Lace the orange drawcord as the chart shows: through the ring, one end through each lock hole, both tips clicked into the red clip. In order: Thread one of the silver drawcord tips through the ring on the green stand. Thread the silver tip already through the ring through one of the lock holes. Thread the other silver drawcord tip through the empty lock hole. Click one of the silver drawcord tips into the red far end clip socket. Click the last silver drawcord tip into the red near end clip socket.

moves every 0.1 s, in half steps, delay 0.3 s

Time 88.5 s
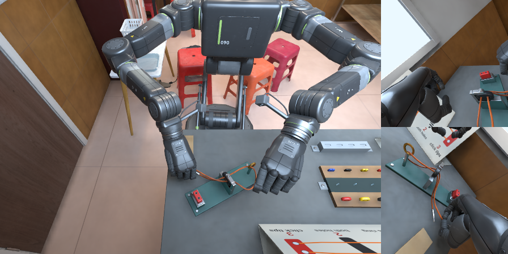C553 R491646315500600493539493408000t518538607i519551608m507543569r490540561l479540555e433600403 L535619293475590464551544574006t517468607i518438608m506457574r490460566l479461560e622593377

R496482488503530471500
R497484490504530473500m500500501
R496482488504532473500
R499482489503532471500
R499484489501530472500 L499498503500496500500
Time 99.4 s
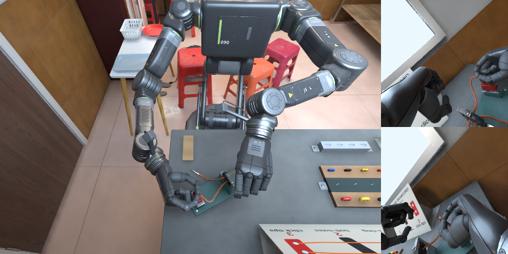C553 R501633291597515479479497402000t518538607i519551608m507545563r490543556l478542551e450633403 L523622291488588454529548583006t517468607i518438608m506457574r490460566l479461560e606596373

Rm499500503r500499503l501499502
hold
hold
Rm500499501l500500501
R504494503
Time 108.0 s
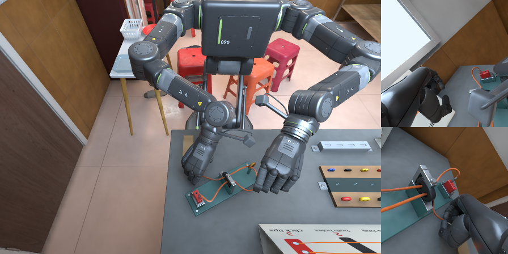C553 R500652313493600498446495416000t517538606i519552608m506544574r490540566l478539559e458597389 L535619293475590463551544574006t517468607i518438608m506457574r490460566l479461560e622592377

Rt501504497i501495497m500500498r500500498l501500498
Rm500500497r500500497
Rm500500497l501501497
R501488502m500500497r500500497
R501466502m500500497r500500497l500501498
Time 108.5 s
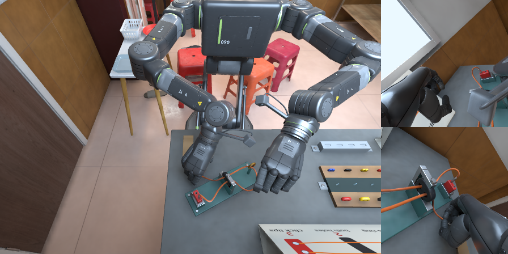C553 R500652313493600498446495416000t518539606i519552608m506544573r490540565l479539558e458597389 L535619293475590463551544574006t517468607i518438608m506457574r490460566l479461560e622592377

R497448499495496491500m500500497l500501498
R490448498492492480500t500504498i501496498m500500497r500500497l500500498
R482458496487490471500r500501498l500500498
R480466492486488464500l500500499
R481472490485486463500
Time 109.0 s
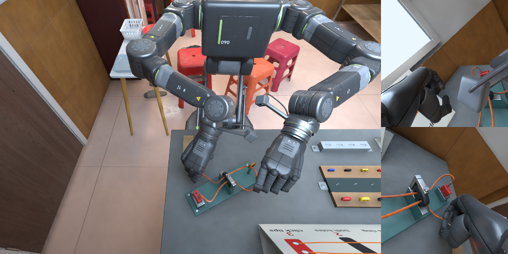C553 R500646313497600497448495415000t518539606i519552608m507544569r490540561l479540555e457595389 L535619293475590463551544574006t517468607i518438608m506457574r490460566l479461560e622592377

R481476490485486463500e442514535
R482478491485488463500
R482478491485488463500t500505498m500500499
R484478490485488463500t500504498
R485478490485488463500
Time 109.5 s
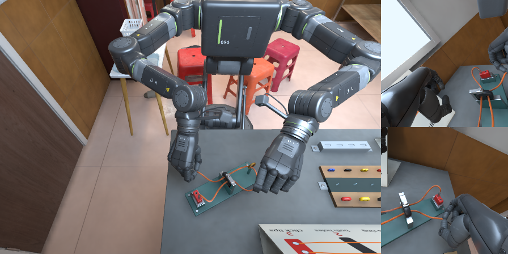C553 R497638310530594485457500410000t518539606i519552608m507544567r490541559l478540553e439597399 L535619293475590463551544574006t517468607i518438608m506457574r490460566l479461560e622592377

R490482489485490463500 L494500501500494500500
R495484487487490462500r500501499 L479506499498484501500
R497484486487492462500 L465510498496476500500
R500486487486492460500 L458510497495474498500
R502488487486494460500e493528513 L460506496493472499500
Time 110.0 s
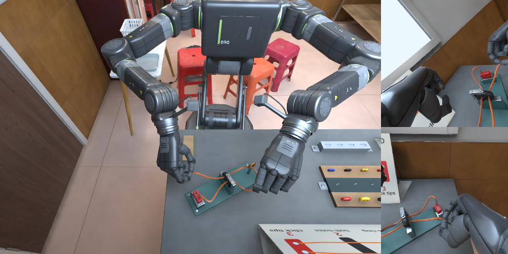C553 R495633307556580479465500406000t518539607i519552608m507544566r490541559l478540553e432602405 L534619293476590463549544575006t517468607i518438608m506457574r490460566l479461560e622592377

R506488486488494459500 L461508498494472501500
R505486484489494461500 L470506498496478500500
R508488485489494461500r500500501 L484502499497488499500
R508488485487494462500m500500501
R508488485487494462500
